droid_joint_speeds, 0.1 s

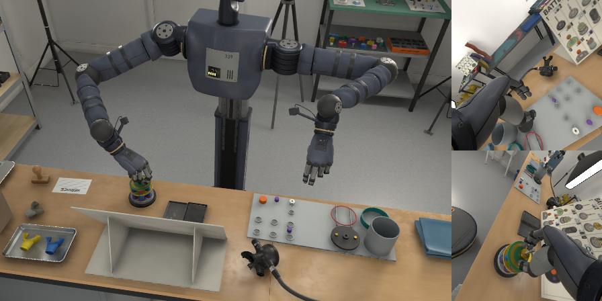R joints 57 54 -68 97 99 -62 -52, 490 -191 101, -1 0 -100, 9 100 -1, 28, tips 15 25 124, 24 68 125, 6 68 125, -10 40 66, -22 39 59. L joints 88 94 -88 128 67 -60 41, 440 379 234, 0 0 -100, -100 0 0, 31, tips 15 -24 125, 24 -70 126, 6 -70 125, -10 -40 66, -21 -39 59. Torso joints 828. Base. Camera 1375 335 1112, -73 -18 -66, -26 96 3

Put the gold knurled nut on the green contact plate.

[0.42, -0.58, -0.32, -0.84, 0.43, -1.20, -1.79, 0.71, 0.000, 0.000, 0.000, 0.000, 0.000, 0.000, 0.000, 0.000, 0.000, 0.000, 0.000, 0.000, 0.000, 0.000, 0.000, -0.02, 0.00, -0.02, 0.00, -0.03, 0.03, 0.01, 0.68, 0.000, 0.000, 0.000, 0.000, 0.000, 0.000, 0.000, 0.000, 0.000, 0.000, 0.000, 0.000, 0.000, 0.000, 0.000, 0.010, 0.000, 0.000, 0.00]
